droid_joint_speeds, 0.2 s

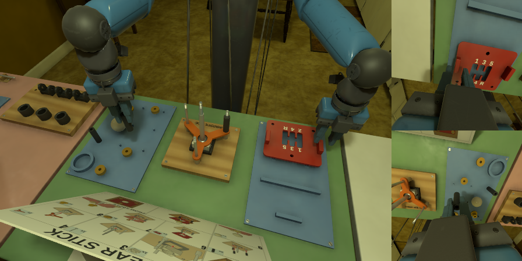R joints -6 -1 100 0 -99 -12, 430 -181 158, 1 -1 -100, 31 -95 1, 16. L joints 28 -15 97 0 -81 -28, 299 333 61, 0 1 -100, 0 -100 -1, 26. Torso joints 830. Base. Camera 738 123 558, -59 -22 -77, -28 96 -6

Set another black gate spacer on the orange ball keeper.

[-0.61, 0.16, 0.16, 0.00, -0.35, 0.45, 0.90, 0.00, 0.00, 0.00, 0.00, 0.00, 0.00, 0.72, 0.000, 0.000, 0.000, 0.00]
